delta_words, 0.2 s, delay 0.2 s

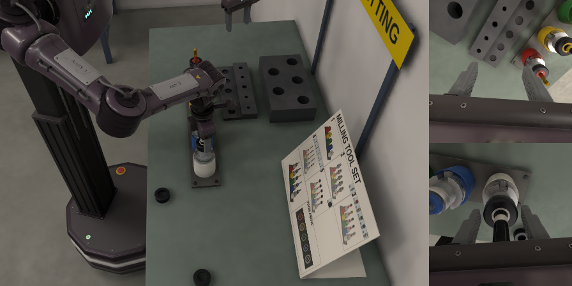R -42 1012 832, 0 100 0, 33 0 -94, 58. L 74 858 1237, 0 100 0, -82 0 -57, 65. Base. Camera 1174, -1 78 63, 100 1 0

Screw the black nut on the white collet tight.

R up 1 ccw 49 close 20 L right 0 B500500500
